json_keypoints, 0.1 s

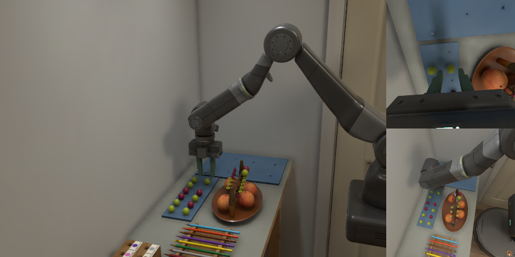R 650 -27 55, 0 0 -100, -100 -2 0, 34. Camera 183 1209 703, 36 -87 -34, -93 -37 -5
{"arm": {"points": [650.5, -26.6, 174.7, 677.6, -26.7, 54.7, 623.2, -27.6, 54.7]}}

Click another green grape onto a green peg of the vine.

{"arm": {"points": [649.4, -26.5, 163.0, 676.5, -26.6, 43.0, 622.2, -27.5, 43.0]}}
